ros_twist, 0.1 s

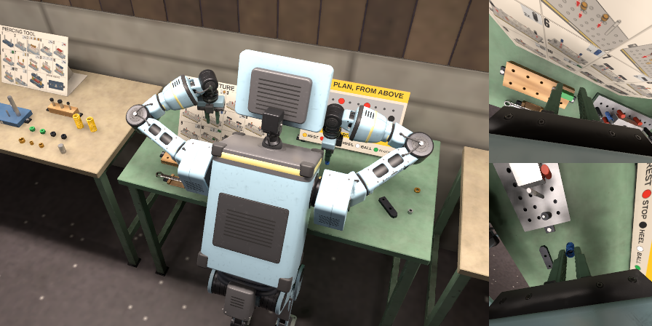R 331 -174 157, 1 0 -100, 100 0 1, 16. L 380 339 169, 0 0 -100, 23 -97 0, 30. Base. Camera -947 -322 1468, 64 25 -73, 33 -94 -4

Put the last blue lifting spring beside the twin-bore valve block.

right_twist: {linear: {x: -0.089, y: 0.219, z: 0.023}, angular: {x: 0.00, y: 0.00, z: 0.00}}
right_gripper: {position: 0.000}
left_twist: {linear: {x: 0.000, y: 0.000, z: 0.000}, angular: {x: 0.00, y: 0.00, z: 0.00}}
left_gripper: {position: 0.030}
cmd_vel: {linear: {x: 0.000, y: 0.000}, angular: {z: 0.00}}
